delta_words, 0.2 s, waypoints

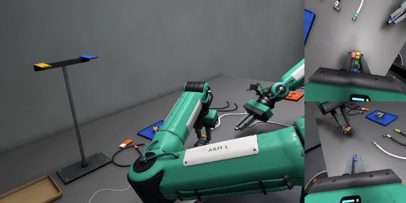R 327 455 894, -79 57 -22, -28 0 96, 10. L 161 448 822, 16 95 27, 86 0 -52, 27. Camera 1351, -3 33 94, 100 9 0

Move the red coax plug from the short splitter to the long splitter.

R left 12 away 2 ccw 6 close 10 L right 10 away 15 ccw 17 close 27
